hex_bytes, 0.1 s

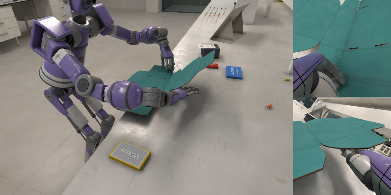R 144 547 750, 35 90 25, 72 -43 54, 30, tips 55 104 75, 27 143 97, 4 153 102, -18 145 97. L 111 562 1203, 0 100 0, -40 0 92, 39, tips 16 -20 125, 21 -75 125, 4 -74 125, -12 -75 122. Base. Camera 1479, -1 55 83, 100 2 0

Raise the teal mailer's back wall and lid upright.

89A82F7D5865862757B1B800800800800800800800800800800800800800800800800800800946800800800800800800800800800800800800800800800
